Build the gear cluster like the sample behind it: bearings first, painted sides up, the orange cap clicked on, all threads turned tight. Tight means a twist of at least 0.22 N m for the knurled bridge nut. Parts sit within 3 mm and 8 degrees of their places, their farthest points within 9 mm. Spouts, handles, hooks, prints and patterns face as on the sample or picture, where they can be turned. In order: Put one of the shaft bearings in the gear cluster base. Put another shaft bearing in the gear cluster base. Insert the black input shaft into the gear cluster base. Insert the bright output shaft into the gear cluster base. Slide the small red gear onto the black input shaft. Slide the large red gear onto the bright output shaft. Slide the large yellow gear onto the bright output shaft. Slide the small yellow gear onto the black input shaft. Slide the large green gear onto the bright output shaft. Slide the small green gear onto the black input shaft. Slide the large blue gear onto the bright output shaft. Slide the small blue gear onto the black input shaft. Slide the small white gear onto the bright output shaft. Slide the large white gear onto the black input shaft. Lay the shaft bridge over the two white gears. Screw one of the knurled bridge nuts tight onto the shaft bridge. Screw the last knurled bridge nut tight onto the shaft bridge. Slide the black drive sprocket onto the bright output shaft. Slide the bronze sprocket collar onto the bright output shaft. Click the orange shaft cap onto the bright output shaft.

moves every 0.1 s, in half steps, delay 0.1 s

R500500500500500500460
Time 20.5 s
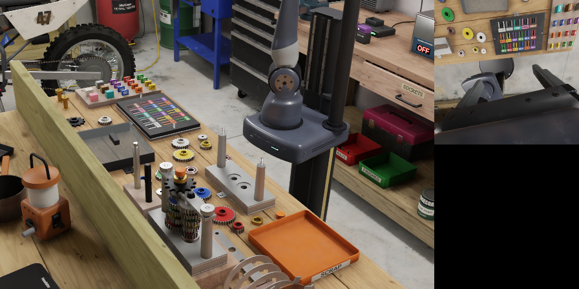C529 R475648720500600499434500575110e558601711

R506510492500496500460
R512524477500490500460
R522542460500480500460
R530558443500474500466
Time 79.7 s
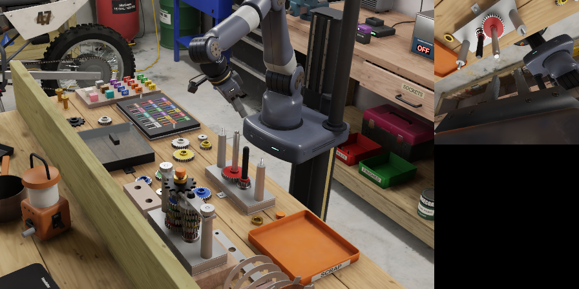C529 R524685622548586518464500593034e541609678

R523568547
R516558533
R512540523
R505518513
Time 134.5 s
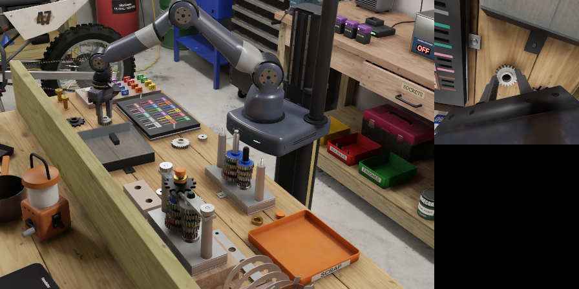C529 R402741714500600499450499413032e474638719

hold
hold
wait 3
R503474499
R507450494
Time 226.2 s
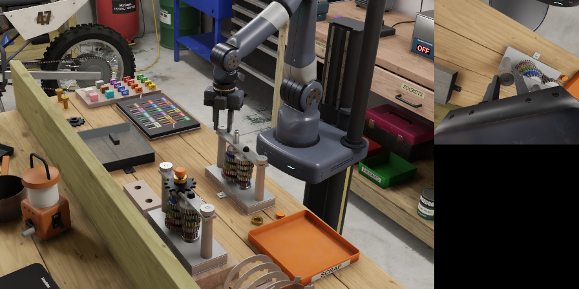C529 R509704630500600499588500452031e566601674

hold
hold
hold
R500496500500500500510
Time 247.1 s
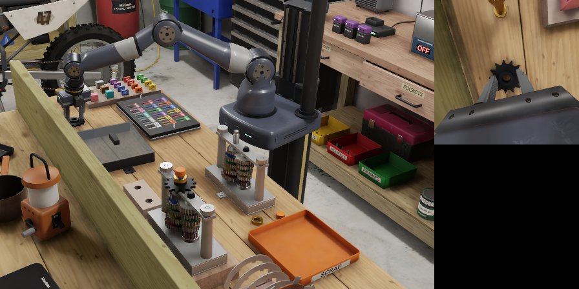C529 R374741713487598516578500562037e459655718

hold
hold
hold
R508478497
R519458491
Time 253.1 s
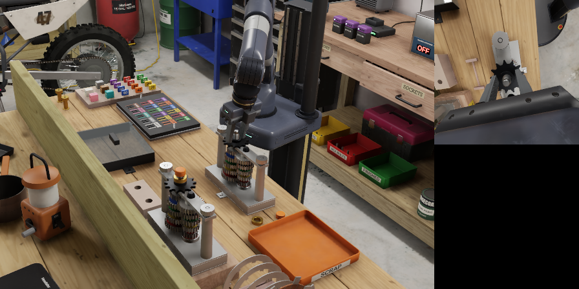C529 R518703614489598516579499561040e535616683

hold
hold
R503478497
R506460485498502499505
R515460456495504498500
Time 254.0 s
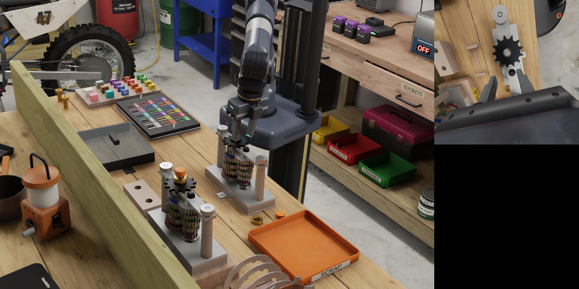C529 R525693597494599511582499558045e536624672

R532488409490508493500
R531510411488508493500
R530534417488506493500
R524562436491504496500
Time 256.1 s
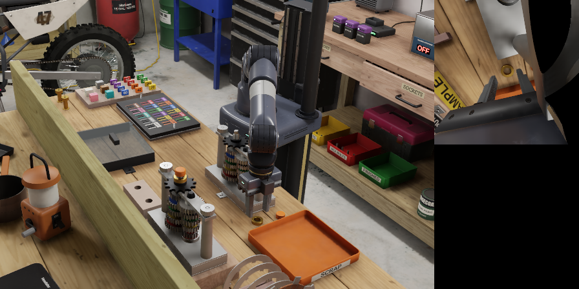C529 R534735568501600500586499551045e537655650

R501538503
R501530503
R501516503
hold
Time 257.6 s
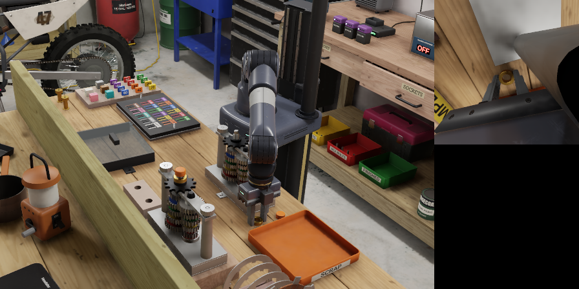C529 R535743568501600500586499551031e538658649

R499422502
R500404504
R500396504
R499394506
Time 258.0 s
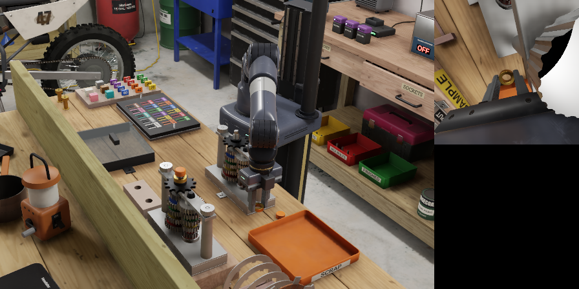C529 R535723568501600500586499551031e538651652

R496394514
R491400525
R487406538
R484412552
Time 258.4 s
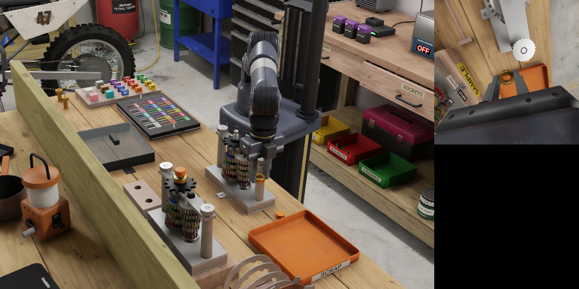C529 R533704572501600500586499552031e537641658

R479422567
R475432576
R471442586
R469452589
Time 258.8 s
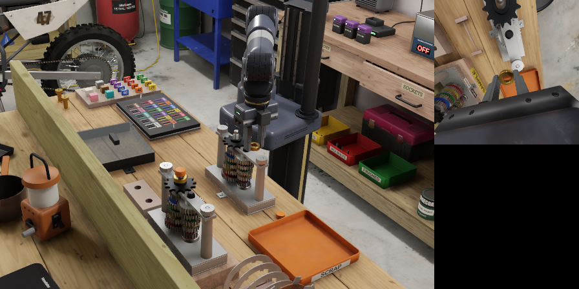C529 R528687588501600500586499552031e535624673

R469456594
R470466592
R471498586
R474532574
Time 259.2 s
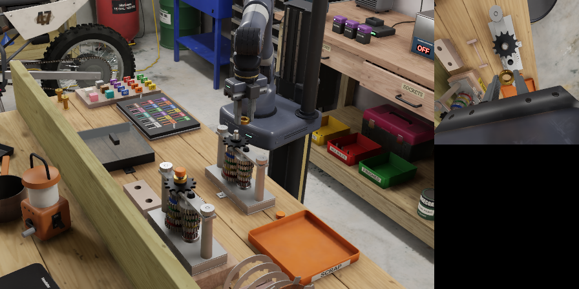C529 R522681605501600500586499552031e534612690

R485552548
R493552521
R498536505
R499516502
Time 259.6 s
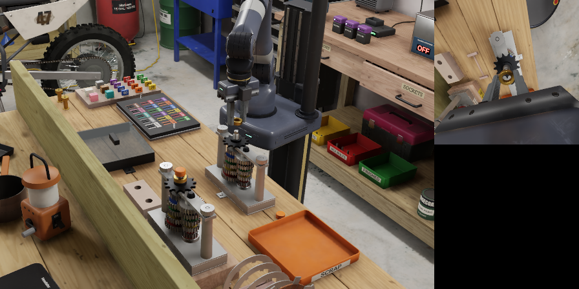C529 R519691614501600500586499551031e534610693

hold
R501500503
hold
hold
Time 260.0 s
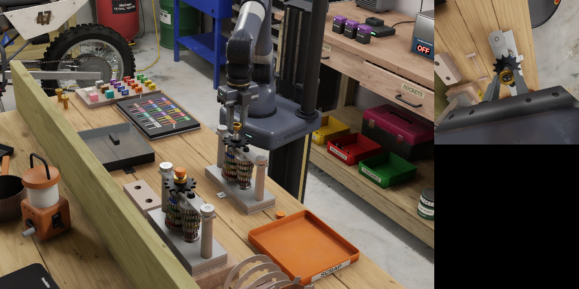C529 R519693614501600500586499551031e534610693

R499508502
R498518504
R498526504
R499528502
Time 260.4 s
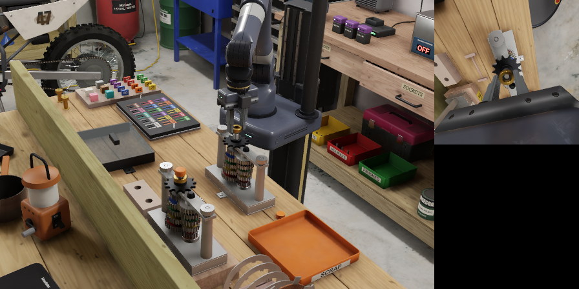C529 R519696614501600500586499551031e533611692

R499526502
R501520503500500500510
R501512503500500500509
hold
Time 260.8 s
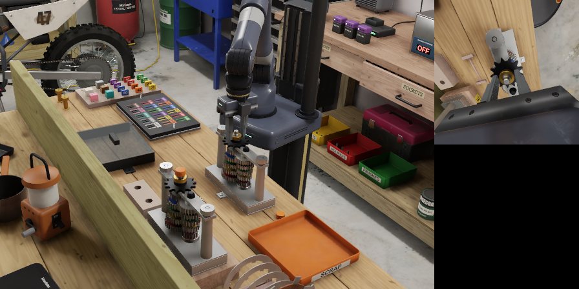C529 R519701614501600500586499551041e533611691

hold
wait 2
R503478497500498500500
R512460488
R532460462500492500497
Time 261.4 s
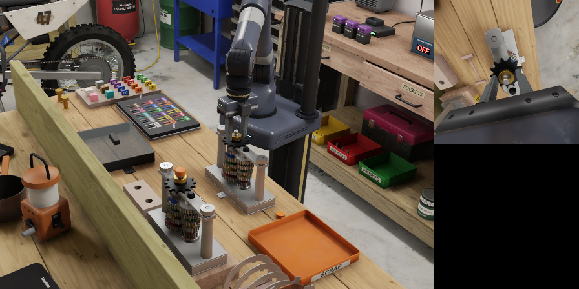C529 R520698613501600500585499552040e534611691

R552470438500486500497
R564478425500486500500
R567478423498486499500
R567482423498484499500
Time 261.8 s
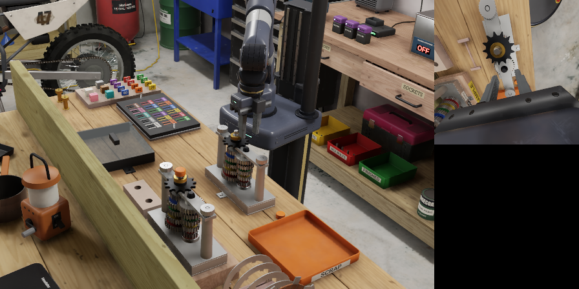C529 R531692599500600501580499560037e538618680

R567488423498484499500
R564510424498484499500
R559534432498486499500
R544562450500490500500
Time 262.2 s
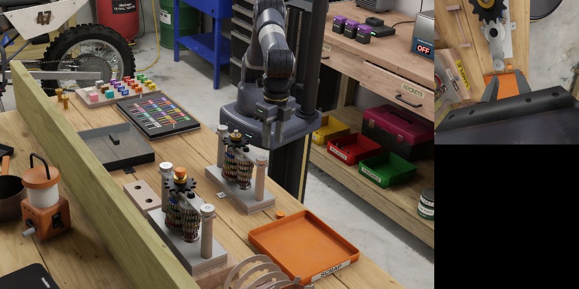C529 R546692582501600500572499569037e544632665

R531584465500494500500
R514596482498496499500
R506602496
R501604503
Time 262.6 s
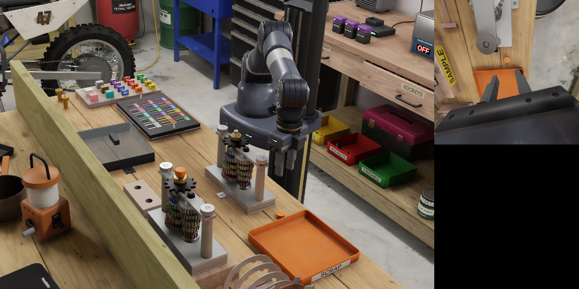C529 R551711575501600500569499572037e546641658

R499600502
R499586502
R499562502
R500534504
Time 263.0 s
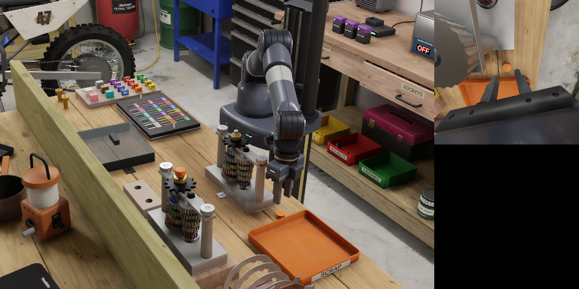C529 R551732575501600500569499572037e546646654

R500514504
R499502502
hold
hold
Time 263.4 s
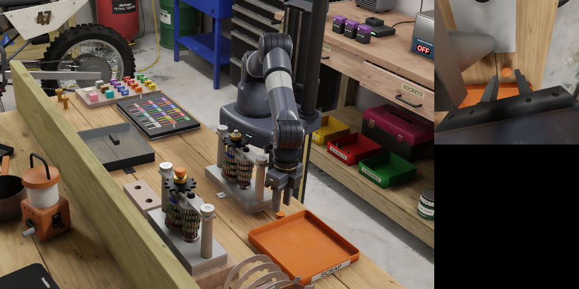C529 R551735575501600500569499572037e546647654

hold
R501514503
R501532503
R501538503
R499530502
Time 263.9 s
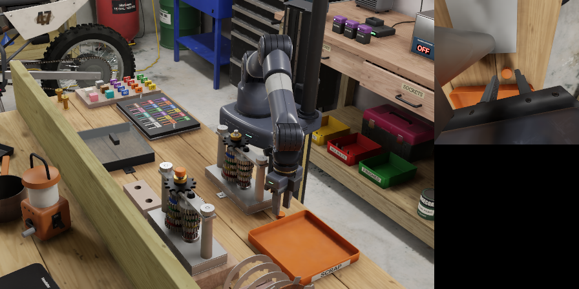C529 R552741575501600500569499572037e546649653

R499516502
hold
hold
R499498502500500500463
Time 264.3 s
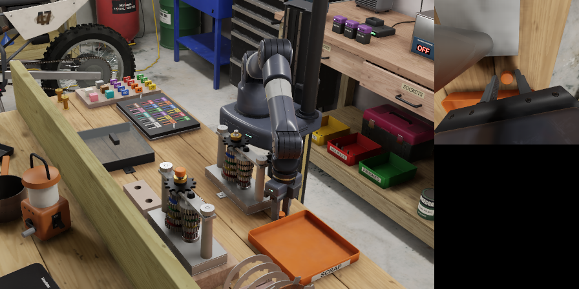C529 R551743575501600500569499572037e546650652

hold
hold
hold
R501496503
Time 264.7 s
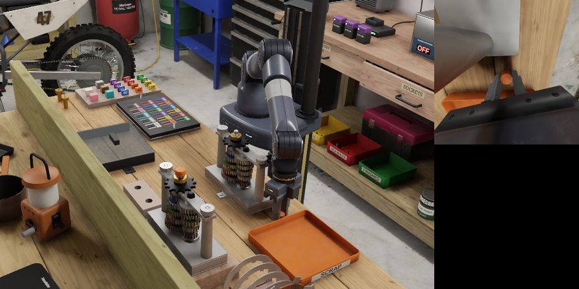C529 R551743575501600500569499572025e546650652

hold
hold
hold
R499476502
R499448502
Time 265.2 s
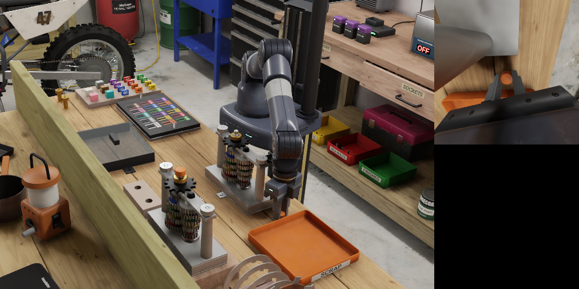C529 R552743575501600500569499572024e546650653

R499418502
R499398502
R498390505
R496390509
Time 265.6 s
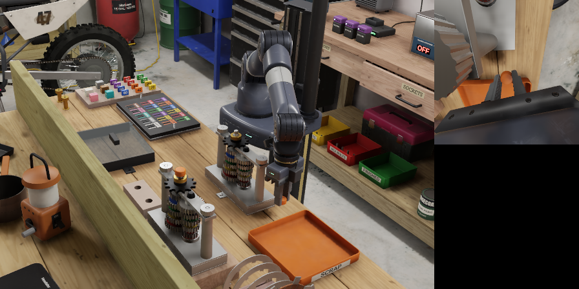C529 R551724575501600500569500572024e546642657

R487392519498500499500
R478398530497500497500
R465408546496500494500
R453420558496500494500
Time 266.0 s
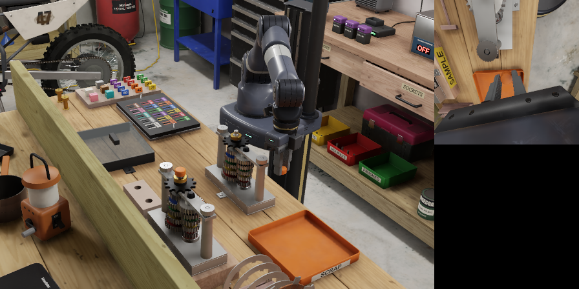C529 R548701579503600498569500572024e543630666

R443438569494500493500
R438452575494500493500
R433462582492500492500
R433468582492500492500
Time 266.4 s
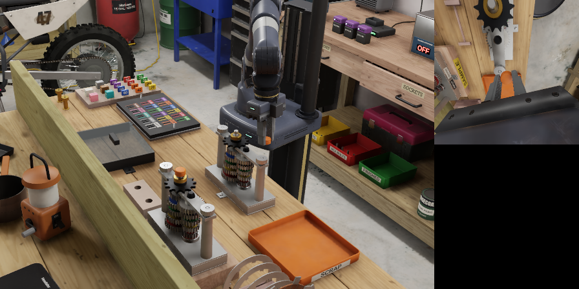C529 R535689594508599493569499572024e536615684

R430474583492500492500
R434484580494500493500
R451514561496500494500
R471542535497500497500
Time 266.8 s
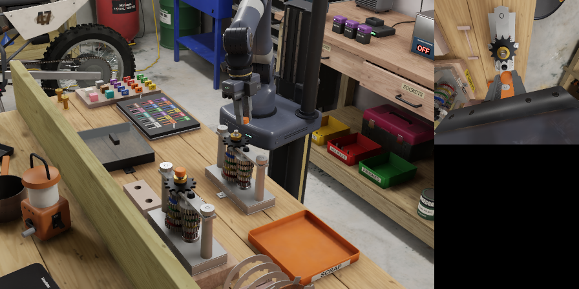C529 R520686612514598487569499572024e532608699

R487540514
R496520505
hold
hold
